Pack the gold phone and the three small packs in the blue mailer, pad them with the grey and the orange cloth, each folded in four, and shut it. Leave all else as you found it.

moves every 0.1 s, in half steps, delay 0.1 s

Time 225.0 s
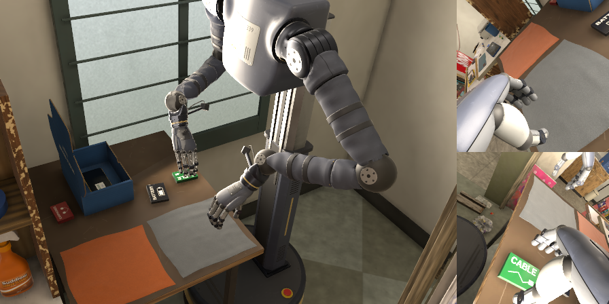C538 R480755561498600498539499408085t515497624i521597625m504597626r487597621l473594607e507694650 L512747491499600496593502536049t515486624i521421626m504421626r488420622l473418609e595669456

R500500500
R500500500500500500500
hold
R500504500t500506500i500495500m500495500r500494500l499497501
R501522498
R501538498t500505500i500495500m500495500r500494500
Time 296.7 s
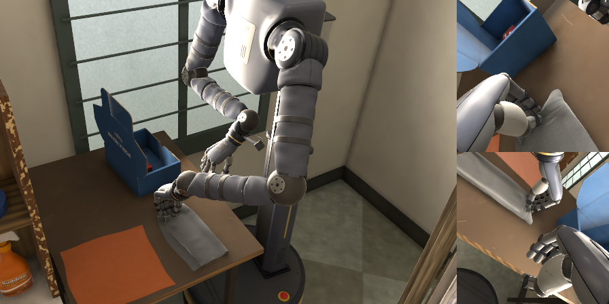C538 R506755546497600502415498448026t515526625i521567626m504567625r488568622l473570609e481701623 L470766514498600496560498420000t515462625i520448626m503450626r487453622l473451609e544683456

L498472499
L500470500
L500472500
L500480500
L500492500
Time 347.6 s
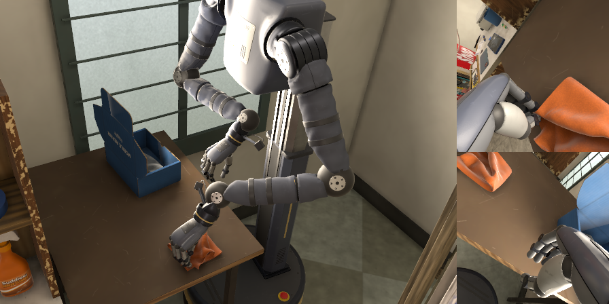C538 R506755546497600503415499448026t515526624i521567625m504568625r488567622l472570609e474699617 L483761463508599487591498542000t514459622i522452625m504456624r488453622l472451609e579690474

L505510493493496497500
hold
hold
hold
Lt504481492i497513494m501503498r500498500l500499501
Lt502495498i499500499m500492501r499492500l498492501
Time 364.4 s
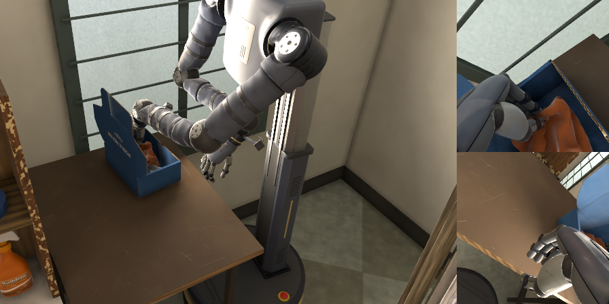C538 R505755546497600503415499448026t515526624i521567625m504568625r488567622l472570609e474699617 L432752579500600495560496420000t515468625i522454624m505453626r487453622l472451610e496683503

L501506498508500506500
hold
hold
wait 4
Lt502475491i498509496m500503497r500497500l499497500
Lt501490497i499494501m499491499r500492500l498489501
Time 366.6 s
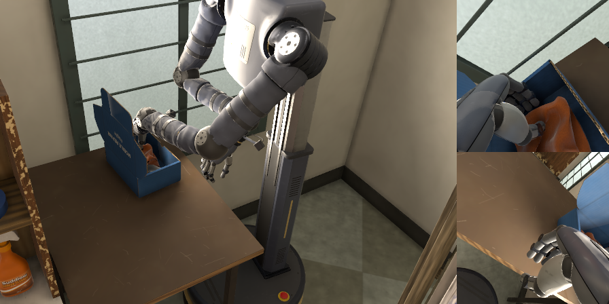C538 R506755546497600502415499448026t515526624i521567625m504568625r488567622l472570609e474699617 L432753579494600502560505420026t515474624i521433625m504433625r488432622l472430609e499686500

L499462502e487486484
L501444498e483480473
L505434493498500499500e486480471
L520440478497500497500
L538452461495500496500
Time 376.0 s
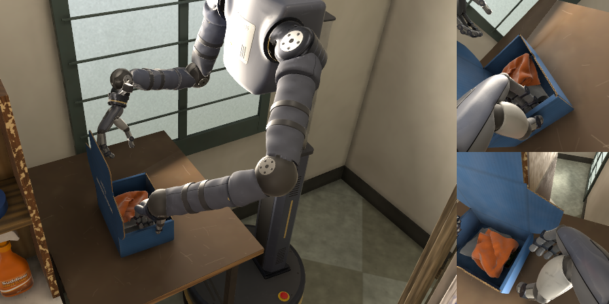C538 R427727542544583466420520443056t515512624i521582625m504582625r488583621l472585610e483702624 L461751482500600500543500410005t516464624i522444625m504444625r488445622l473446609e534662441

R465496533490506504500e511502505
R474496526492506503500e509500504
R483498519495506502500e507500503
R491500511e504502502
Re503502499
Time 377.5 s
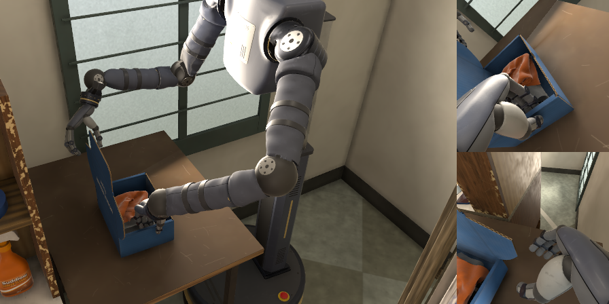C538 R399729541539580455416511447056t515512624i521582625m504583625r488583621l472585610e470698618 L461751482500600500543500410005t516464624i522444625m504444625r488445622l473446609e534662441

R441522448e437464463
R454518459e449468471
R469514470e465476481
R484508487e482486492
hold
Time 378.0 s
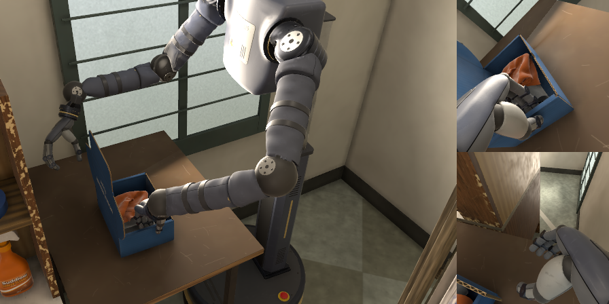C538 R387734531539580455416511447056t515512624i521582625m504583625r488583621l472585610e455689610 L461751482500600500543500410005t516464624i522444625m504444625r488445622l473446609e534662441

hold
hold
R510500480 L500500500500498500500
R520500463 L500500500500496500500i499508497l501501500
R528500468e507506499 L500500500500496500500
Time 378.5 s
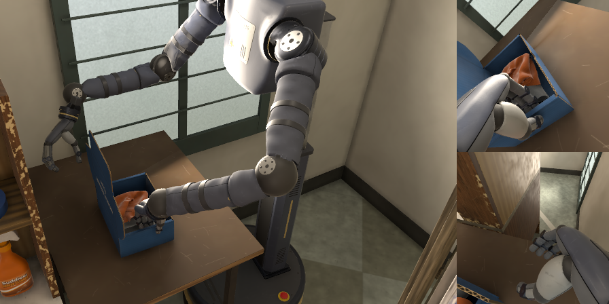C538 R388734527539580455416511447056t515512624i521582625m504583625r488583621l472585610e454689609 L461751482500600499544500410005t516464624i522444625m504444625r488445622l473446609e534662441

R531500487e507506520 L500500500500496500500
R531500504e514510529 L500500500500496500500
R531500515498498499500 L500500500500494500500
R532500517 L500500500500494500500
R533500516498500499500 L500500500500494500500
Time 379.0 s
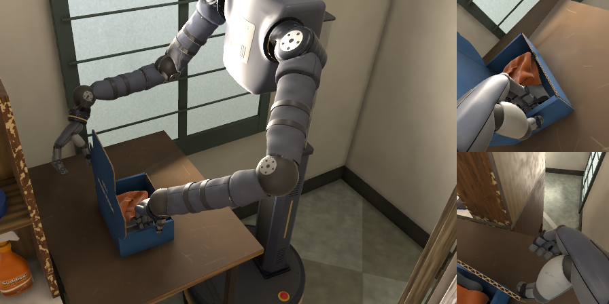C538 R396734526539580455416511447055t515512624i521582625m504583625r488583621l472585610e458691613 L461751482500600500547500412005t515465624i521445625m504444625r488445622l473445609e534661441

R535500514497502501500
R535500514496502500500t500498500
R537498511493504501500 L500500500500500500500t503481493i499506498
R537498504488506502500t501496500 L498500499500502500500i499505498
R538496498487506501500t502495500
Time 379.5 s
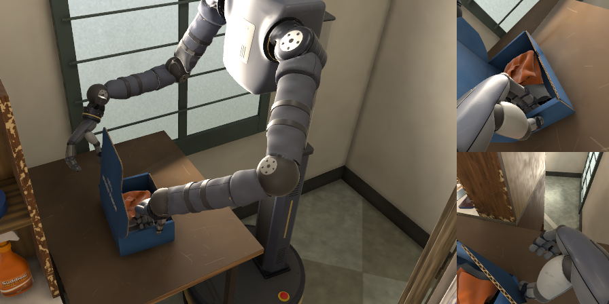C538 R405734530537578450415507449053t513514624i521582625m504583625r488583621l472585610e466695620 L461751482500600499547499412005t515465624i521446625m504444625r488444622l473444609e535661441

R537494489487506501500t503495500 L498500499502502501500
R535494478483506499500t504494500 Ll500503499
R533494466481506499500 L497500501500500500500
R527496455484506498500t505496501 L497500501500502500500
R521498448485504494500e507504479 Li500504498
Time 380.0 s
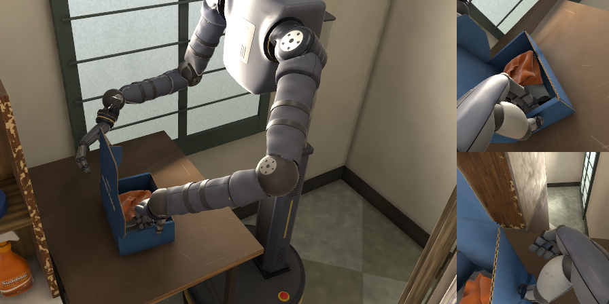C538 R414732525534570437412500453057t513510624i521582625m504583625r488583621l472585610e476700622 L461751482500600499545499411005t515465624i520446625m504445625r488445622l473445609e534661441

R512500449489502495500t505498501e487498484 L499500502502502501500i500505498
R505500457491500496500t505500500 L499500502
R504500476 L499500502500500500500
Rt503501500
Rt502502500 Li500507497
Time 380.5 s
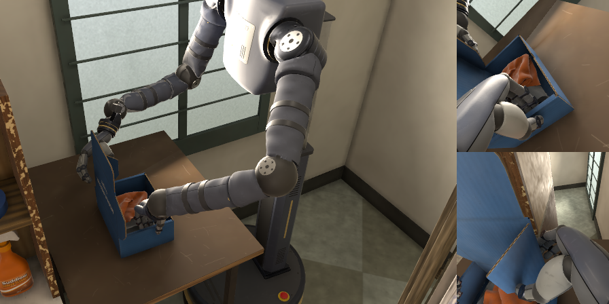C538 R416732515536564432412500453059t517509624i521582625m504583625r488583621l472585610e475700618 L461751481500600499543500410005t516464624i521444625m504445625r488446622l473447609e534662441

Rt501502500
Rt499500500i500496500m500496500r500496500l500497500
R500500496t498499500i500495500m500495500r500495500l500496500
R501500492i500495500m500495500r500495500l500496500e488496502
R501500492i500495500m500495500r500495500l500497500e484494507
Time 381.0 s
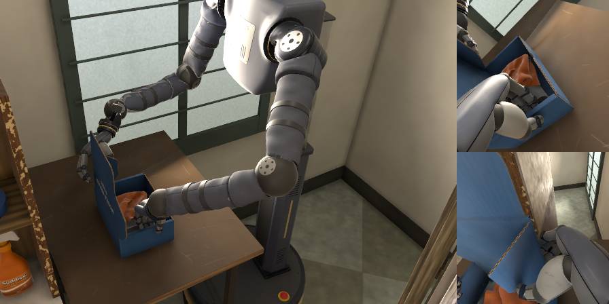C538 R417732514536564432412499453054t515509624i521578625m504578625r488579621l472581610e475700617 L461751482500600499543500410005t516464624i521444625m504445625r488446622l473447609e534662441

R500502494i500495500m500495500r500496500l500496500e485494505
R501502492i500495500m500495500r500496500
R501500492500498500500i500496500m500495500r500496500l500496500
R501500492i500496500m500495500r500496500l500496500
R501500492i500496500m500495500r500496500l500496500
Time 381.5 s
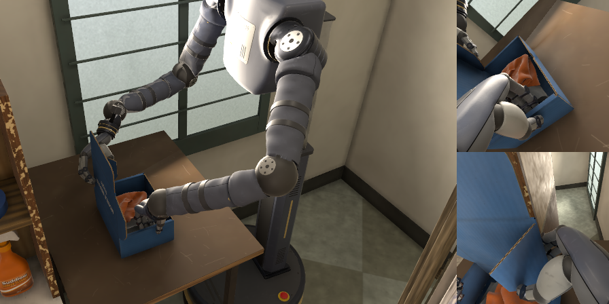C538 R417732512536564432412500452047t514509624i521571625m504571625r488572621l472576610e472699618 L461751482500600499543500410005t516464624i521444625m504445625r488446622l473447609e534662441

R502500490i500496500m500495500r500496500l500496500
R501500492i500496500m500495500r500496500l500495500
R501500492i500496500m500495500r500496500l500495500
R501500492i500496500m500501500r500496500l500494500
R501500492500498500500i500496500r500496500l500494500
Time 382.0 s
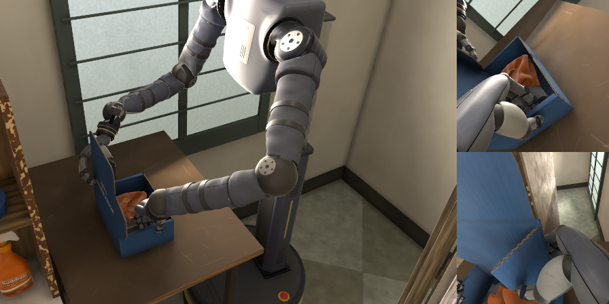C538 R417732510536564432412500452041t514509624i521565625m504565626r488567621l472569610e472699616 L461751482500600499543500410005t516464624i521444625m504445625r488446622l473447609e534662441

R499500493i500495500m500502500r500496500l501494500 Lt501482493
R496500494t501508500i500499500m500497500r500495500l501495500
R498500495t502516499i500497499m500495499e488496502
R498500495t502521498i500495498m500494498r500499500e485494505
R495500496i500493497r500497499e486494503
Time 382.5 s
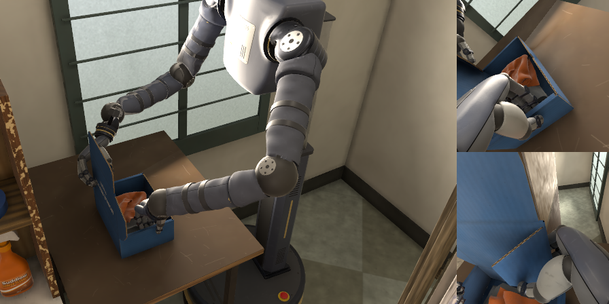C538 R416732508537564433413500451030t515516624i521561625m504562625r488561622l473561610e470698615 L461751482500600499543500410004t516464624i521444625m504444625r488446622l473447609e534662441

R496500494t501514498i500488497m500493499r500496499l500498499e490494498
R495498496t500505499i500491498m500495500r500499500
R499498497t499500500i500495500
Rt499501500i500496500m500497500l500501500
hold
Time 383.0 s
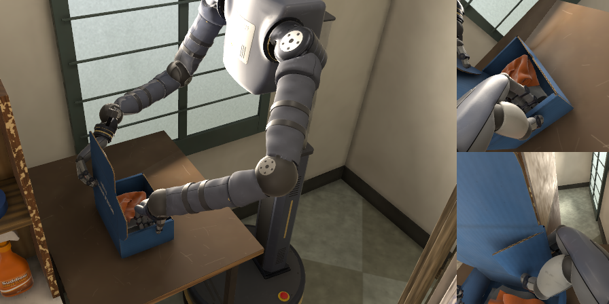C538 R415732507537564433412500452015t515525623i521554624m504556624r488559621l473559609e468697615 L461751482500600500543500410004t516464624i522444625m504444625r488446622l473447609e534662441

Rt500504500i500495499m500497500 Lt500483494
Rt500506499i499494498m500497499
Rt501508499i499494498m500496499
Rt500508498r500499500
Rt500509498i500493498m500495499
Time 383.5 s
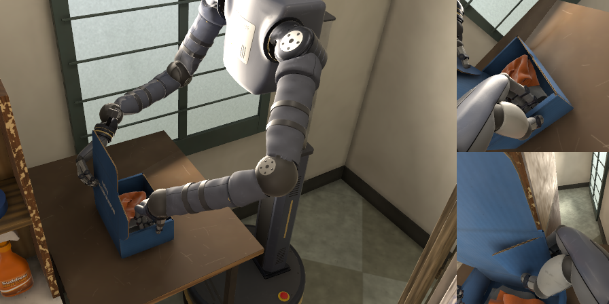C538 R415732507537564433412500452009t515528624i520551624m504552624r488559621l473560609e468697615 L461751482500600500543500410004t516464624i522444625m504444625r488446622l473447609e534662441

Ri500493498
Rt500507499i500493498m501495499
Rt500509498i499493498r500499500
Rt501512497i499493497m501495498
Rt501514496i499492496m500495497 Lt500487495i499506498m500503498
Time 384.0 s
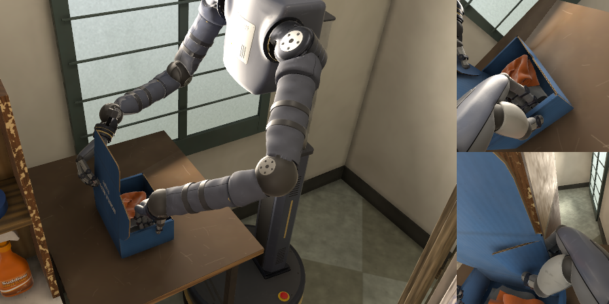C538 R415732507537564433412500452005t515529624i521548625m504550625r488558621l473560609e468697615 L461751482500600499543500410004t516464624i522444625m504444625r488446622l473447609e534662441

Rr500499500 Lt500495499i500502500m500501500r500501500
Ri499492497 L500498500t500501500i500499500m500499500r500499500l500499500
Rt500508498i500495498m500496498 Lt500502500i500498500m500498500r500498500l500498500
Lt500503500i500497500m500497500r500496500l500496500
Rt501510498i500494498m501495498r500499500 Lt500504500i500496500m500496500r500495500l500495500
Rt500508498i499495498 Lt499511500i500488500m500487500r500485500l498485501
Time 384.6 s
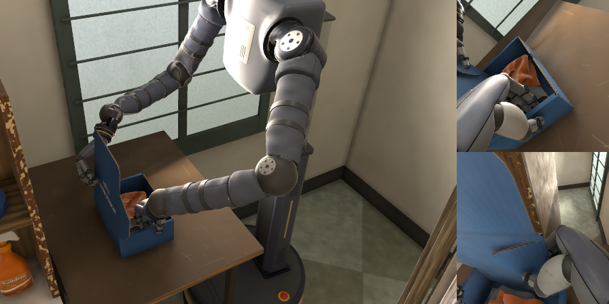C538 R415732507537564433412500452005t514529624i521548624m504550625r488556621l473560609e468697615 L461751482500600499543500410011t516467624i521441625m504442625r488442622l473444609e534661441

Rt500509498i499494498 Lt499518500i500480500m500482500r500482500l499476501
Rt500511497r500499500 Lt499523500i500476500m500479500r500478500l498474501
Rt500509498 Lm500483500r500486500l501482499
Rt501511497i499494497m500495497 Lr500489499
Rt501513497i499493497m500494497r500499500 Ll501498499
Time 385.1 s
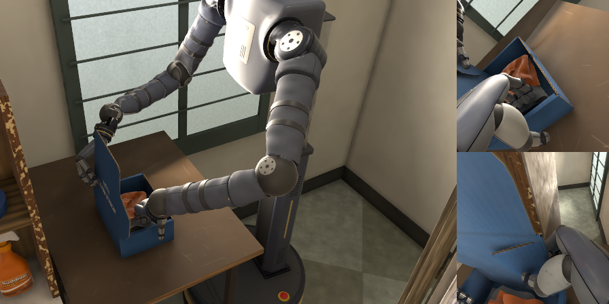C538 R415732507537564433412500452005t515529624i521548625m505550625r488555621l473560609e468697615 L461751482500600499543500410063t515492624i521414625m504415625r488417622l472413610e534661441

Rt501514496
Lr500499500l499496499
Rr500499500
hold
hold
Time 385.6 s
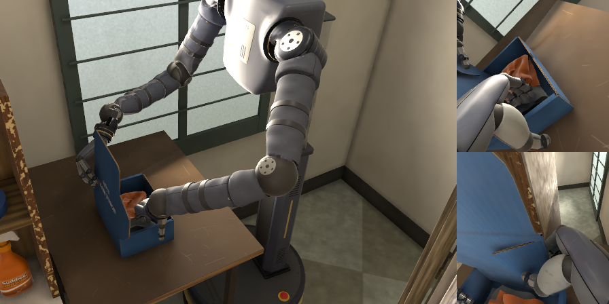C538 R415732507537564433412500452005t515529624i521548625m504550625r488554621l473560609e468697615 L461751482500600499543500410066t515494624i521413625m504413625r488412621l472411609e534661441

hold
L500494500
Rt501513496m500493496r500499500 L500474500
L502450496501498498500
L505430483503490497500
L509416467508480497500e536450471
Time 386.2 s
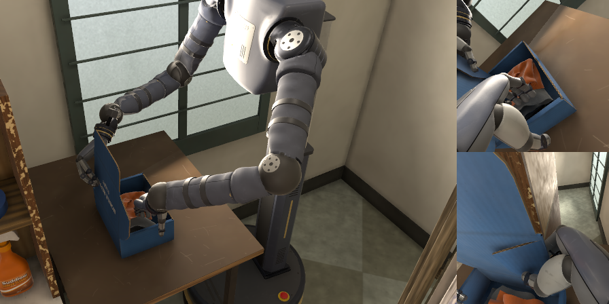C538 R415732507537564433412500452005t515529624i521548625m503550625r488553621l473560609e468697615 L461743481500600500545500411066t515494624i521413625m504413625r488412621l472411609e535659439

L515412454511474494500
L515412448514470493500
L516412446514468493500
L514414445514466493500
L506420444514466493500
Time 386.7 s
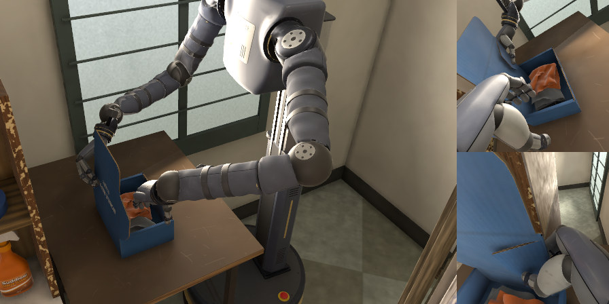C538 R415732507537564433412500452005t514529624i521548625m503550625r488553621l473560609e468697615 L465719468504599511567506426066t515494624i521413625m504413625r488412621l472411609e548645433

L499430445515468491500
L483442446515468491500
L470452447514468493500
Rt500513497m501492496r500499500 L455464447512468492500e477492497
L443476449512468492500e462496497
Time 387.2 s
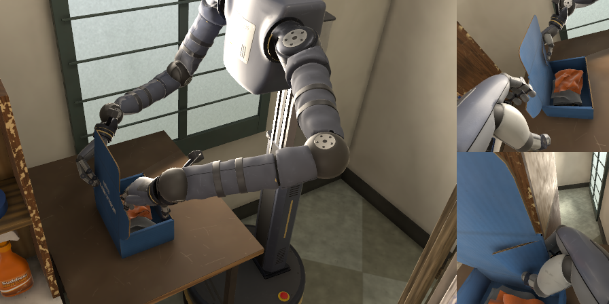C538 R415732507537564433412500452005t514529624i521548625m503550625r488552621l473560609e468697615 L461702454506596526587508451066t515494624i521413625m504413625r488412621l472411609e555639431

L432490450512468492500
R500502500 L425500452514466493500
L429510458513466495500
L440520467511468494500
L453532477511468494500
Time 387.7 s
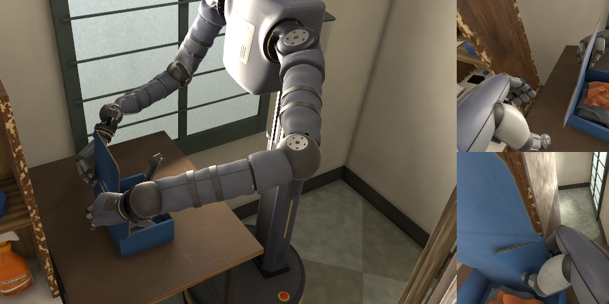C538 R415732507537564433412500452005t514529624i521548625m503549625r488552621l473560609e468697615 L443701442502592540598506481066t515494624i521413625m504413625r488412621l472411609e541641432

L464542483511466494500
L476550490512466492500
L486558498512468492500e488518508
Ri500494497m502492495r500499499 L496566505511468494500e495520507
L501570507511468494500e503524508
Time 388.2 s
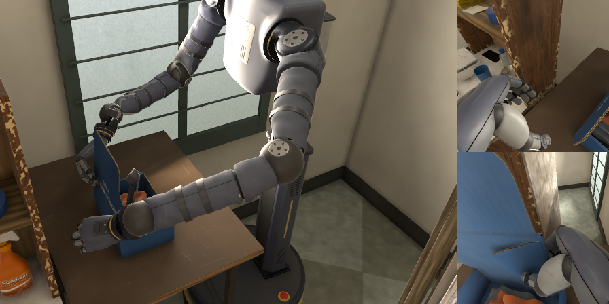C538 R415732507537564433412500452005t514529624i521548625m503549625r488552621l473560609e468697615 L435712439496587549600499509066t515494624i521413625m504413625r488412621l472411609e534647435

L506572511514466493500e503526508
L505570513514468493500
L504562510511472494500
L503548508506478496500
L503526503503488499500
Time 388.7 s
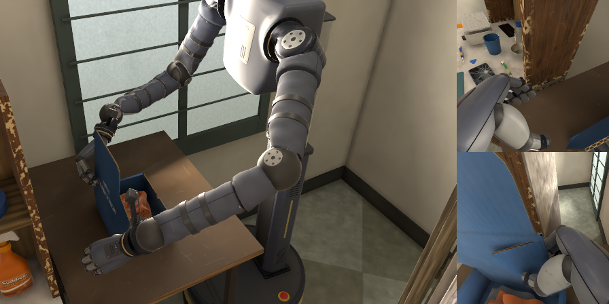C538 R415732507537564433412500452005t515529624i522548624m505549624r488551621l473560609e468697615 L435731442486581557592490537066t515494624i521413625m504413625r488412621l472411609e534654437

L501508503
hold
hold
R500502504t500507498i499497499m500496497 L500500500
R501502509t500501500i500499500m500499500
R501502513t500498500i500501500m500501500r500502500l500502500
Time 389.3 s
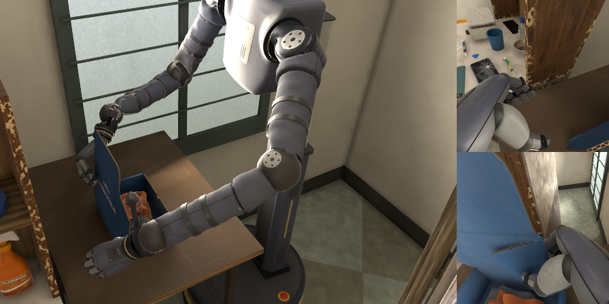C538 R415732508537564433413500452005t515529624i522548625m505549624r488551621l473560609e468697615 L436734442483580557590489542066t515494624i521413625m504413625r488412621l472411609e534655438

R502504516t500497500i500503500m500502500r500503500l500503500
R501504518t500496499i501506500m500503499r500504500l500504500
R500504522502500501500t500494500i501513500m500513501r499513501l500508500
R495502528502504501500t500487500i500521500m500520500r499518501l499515500
R490500535504508502500t500478499i499530498m500531498r500525500l498521501
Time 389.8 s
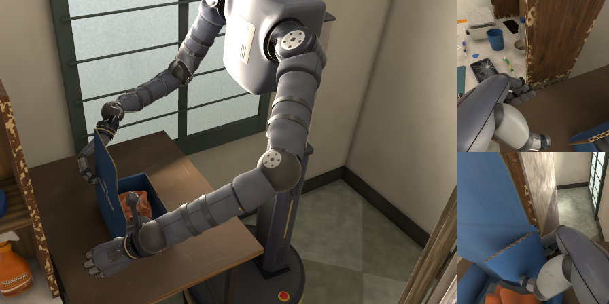C538 R416733512537565433413500452020t515522624i523557625m505557625r487558621l473565609e468697619 L436734442483580557590489542066t515494624i521413625m504413625r488412621l472411609e534655438

R487498542505510504500t500480498i498520499m500520499r501517500l500514500
R488498545507512505500t500492499i499509500m500508500
R498500553514514508500t500504501i500500501
R516496556521512511500t500509501r500501500
R550494551524506516500t500508500
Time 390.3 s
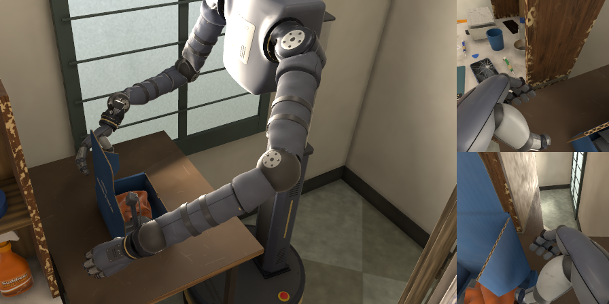C538 R413733525526572436408499462064t515504624i521583625m505583625r488582622l472584609e474698627 L436734442483580557590489542066t515494624i521413625m504413625r488412621l472411609e534655438

R583492541525498519500t500505500
R599492532527494520500
R603494523528492520500
R601500501528492520500
R597506475528492520500
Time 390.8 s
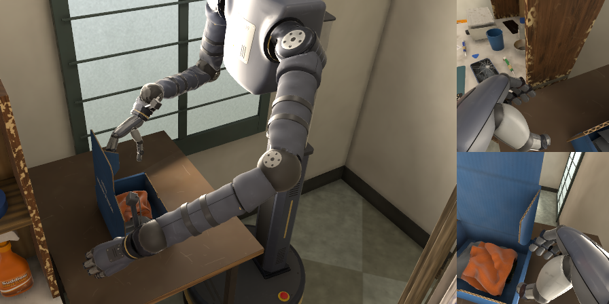C538 R436732536512589456409492459057t515511624i522582625m505583625r488583622l472584609e492702635 L436734442483580557590489542066t515494624i521413625m504413625r488412621l472411609e534655438

R581510445527492518500e537514446
R568514420524494516500e492510436
R558516407522494515500e461506428
R553518407522494515500e466504415
R550518410520494515500e491500406
